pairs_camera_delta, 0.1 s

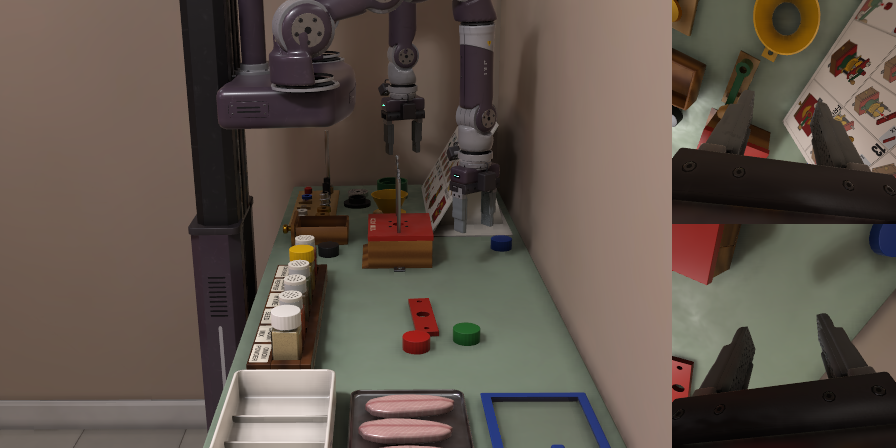R 286 -2 1763, 3 95 30, 84 -18 52, 64. L 162 -184 2059, 2 95 30, 96 -10 25, 58. Base. Camera 649, -3 -95 -31

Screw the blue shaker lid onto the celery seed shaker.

R: position x=+11 y=+0 z=+18 rotation rx=+0.2 ry=-7.0 rz=-2.0 | L: position x=-2 y=-1 z=+22 rotation rx=-0.2 ry=-6.7 rz=-2.1
